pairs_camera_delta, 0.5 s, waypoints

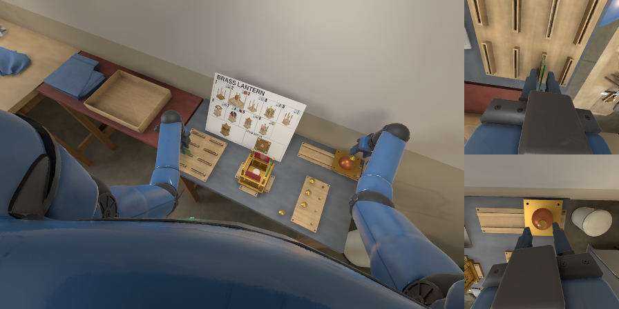R 546 -7 901, 6 26 96, 97 22 -12, 44. L -226 -28 981, 0 45 89, -44 80 -40, 22. Base. Camera 932, 0 -45 -89

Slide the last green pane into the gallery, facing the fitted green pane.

R: position x=+0 y=+0 z=+0 | L: position x=+0 y=+0 z=+0 grip=-13 | base forward=+0 left=+0 turn_left=+0.0
